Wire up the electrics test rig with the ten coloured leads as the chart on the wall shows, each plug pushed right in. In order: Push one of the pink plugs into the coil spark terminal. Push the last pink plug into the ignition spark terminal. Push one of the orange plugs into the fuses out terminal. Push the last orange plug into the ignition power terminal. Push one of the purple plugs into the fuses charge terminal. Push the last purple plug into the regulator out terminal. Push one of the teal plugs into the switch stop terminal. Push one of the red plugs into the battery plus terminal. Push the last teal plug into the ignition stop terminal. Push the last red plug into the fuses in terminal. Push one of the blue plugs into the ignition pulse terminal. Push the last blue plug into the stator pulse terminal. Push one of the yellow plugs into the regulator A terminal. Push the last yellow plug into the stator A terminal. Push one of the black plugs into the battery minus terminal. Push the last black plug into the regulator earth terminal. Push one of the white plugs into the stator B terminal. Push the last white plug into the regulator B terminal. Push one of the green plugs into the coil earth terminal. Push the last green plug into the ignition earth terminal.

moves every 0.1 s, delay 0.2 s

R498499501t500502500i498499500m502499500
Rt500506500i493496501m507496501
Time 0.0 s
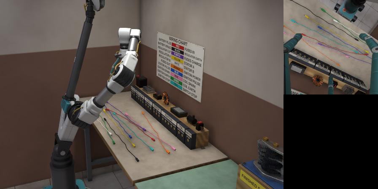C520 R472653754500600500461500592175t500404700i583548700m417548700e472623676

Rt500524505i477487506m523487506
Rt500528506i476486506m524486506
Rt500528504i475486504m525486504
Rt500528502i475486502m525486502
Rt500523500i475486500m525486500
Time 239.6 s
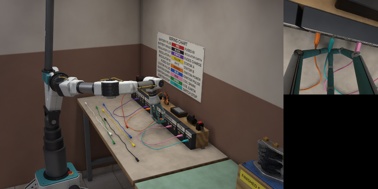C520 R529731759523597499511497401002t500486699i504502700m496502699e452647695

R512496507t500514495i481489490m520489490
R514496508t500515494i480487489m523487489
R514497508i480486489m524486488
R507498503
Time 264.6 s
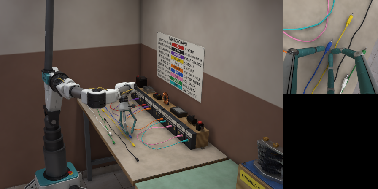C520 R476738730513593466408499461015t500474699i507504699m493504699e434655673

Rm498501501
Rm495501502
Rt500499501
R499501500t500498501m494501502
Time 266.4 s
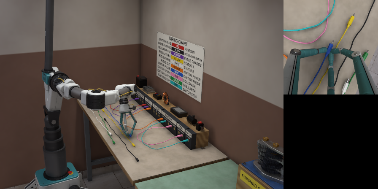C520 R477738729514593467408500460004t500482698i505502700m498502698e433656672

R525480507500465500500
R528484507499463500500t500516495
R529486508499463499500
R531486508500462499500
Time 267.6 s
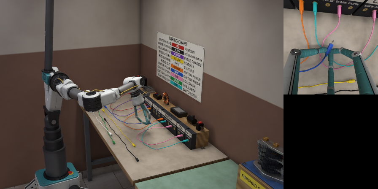C520 R509723739536593498497499400005t500482698i505502700m498502698e430657669

R547515517500478499500t500520493i471484484m525485486
R537519514t500522492i468483482m528484484
R523517510t500523492i467482481m529483483e516497516
R511510506t500520493i470484484m525485486
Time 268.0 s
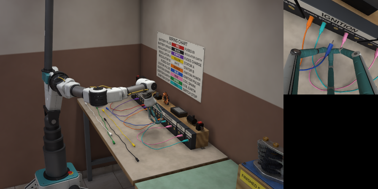C520 R528725746534594511531500405004t500482698i505501700m498502698e438652677

Rt500515495i476487487m520488489
hold
hold
hold
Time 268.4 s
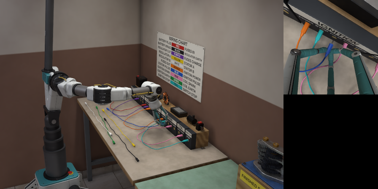C520 R534730748534593512536499407004t500482698i505502700m498502698e442651681

hold
hold
R498498501
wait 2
R501498502501499500500t500518494i472485485m524486487
R505499504t500519493i471485484
R508499505m525485486
R509499506
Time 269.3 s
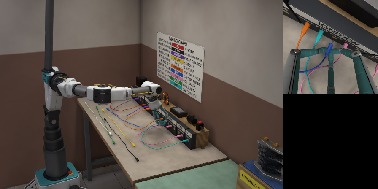C520 R534730749534593513536500407004t500482698i505502700m498502698e442651681

R510499507500500500500t500519494
R509499506i471484484
R505500503502500496500t500522492i468482481m529483483
R500501500503500492500t500525491i465480479m533481481
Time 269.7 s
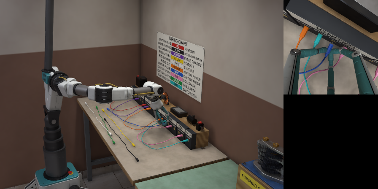C520 R537731750533593513537500407004t500482698i504502700m497502698e444651683

R497502498503501492500t500528489i463478476m537479478
hold
hold
hold
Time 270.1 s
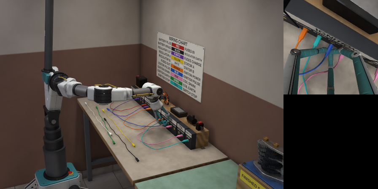C520 R538731750538591515537500407004t500482698i504502699m497502698e443652681

hold
Rt500492500i504503500m496502501
Rt500489500
Rt500488500
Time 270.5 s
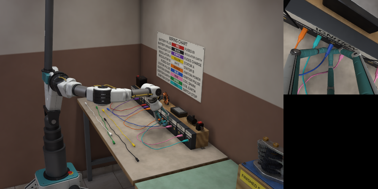C520 R538731751540590516536500407004t500483697i504502699m497502698e442653680

Rt500494501
Rt500501501
Rt500503501
Rt500503501
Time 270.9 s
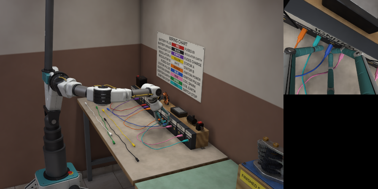C520 R538731751540590516536500407018t500470698i507504699m493504699e442653681

Rt500501501
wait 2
R495497501497507505500t500502500i498499500m502499500
R491497502494515511500t500505500i496497500m504498500
R489496503493520515500e523484530
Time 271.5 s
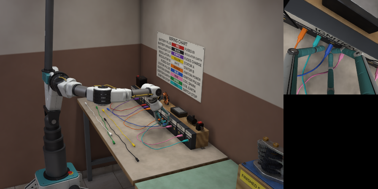C520 R538731751540590516536500407016t500474699i507504699m493504699e442653680

R489497503493521516500t500505500i496498500m503498500
R491497501495516511500t500505500i498500499m503499500
Rt500505500
Rt500505500
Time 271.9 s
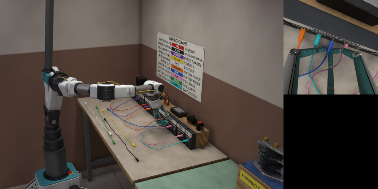C520 R535731750529596504519498402009t500479699i506503700m495502700e448648688

Rt500504500m505498499
Rt500501500i498499499m503499499
Rt500506498i490494496m510494496
Rt500509496i486492494m514492493
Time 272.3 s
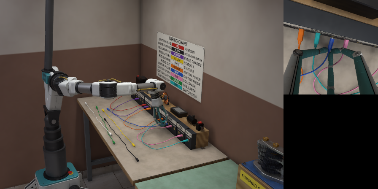C520 R533731750524597499511497401005t500485700i506503700m496502700e450647691

R499498501t500507498i488494496m512493495
R500497500t500508498i487494495m514493494
R501496500t500510497i485493494m516492493
R504495501500500500500t500511496i484492493m517491492
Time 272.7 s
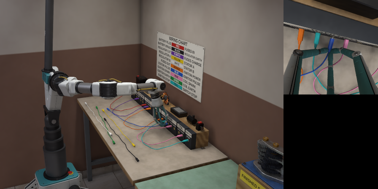C520 R533731750524597499511496401002t500486699i505501700m497501700e450647691

R507496504t500513496i482491492m519490491
R510496506t500514495i480490490m521489489
R512496508t500515494i479489489m524487488
R514496509
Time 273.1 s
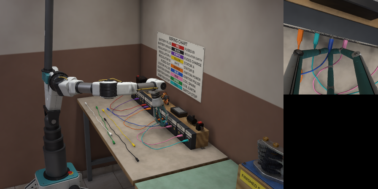C520 R534731750523597499511496401002t500487699i504502699m496502700e450647692

R513497509
R507498504
R498500498t500512496i481486490
R495498496
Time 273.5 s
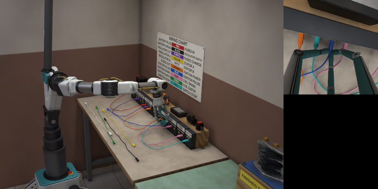C520 R536731751522597499512496401002t500489697i502504699m495504701e452647694

hold
hold
hold
Rt500509498i485491493m518490491
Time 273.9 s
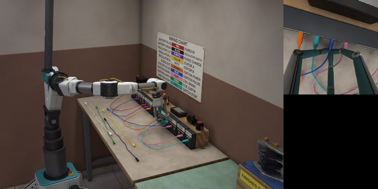C520 R535731750524597499512497401001t500488697i504502699m496502701e451647693

hold
Rt500496499i504502500m496502499
hold
Rt500497498
Rt500495499
